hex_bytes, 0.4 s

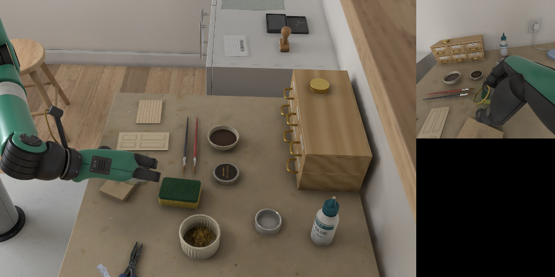R -163 766 689, 26 76 60, 95 -8 -31, 50, tips 22 21 153, 30 89 155, 6 94 155. Camera 869, 0 70 71, 100 0 0

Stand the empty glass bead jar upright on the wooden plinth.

8166AA861812BAC87FB54800800800800800800800800800
